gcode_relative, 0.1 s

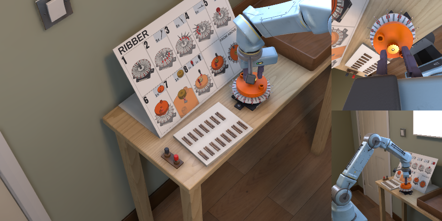R 603 7 855, 1 0 -100, -58 -81 -1, 31. Camera 4 796 1887, 51 -40 -77, -69 -72 -8

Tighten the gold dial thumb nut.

G91 G1 X-3.3 Y1.2 Z-0.3 A-0.2 B0.0 C12.6 S30.6
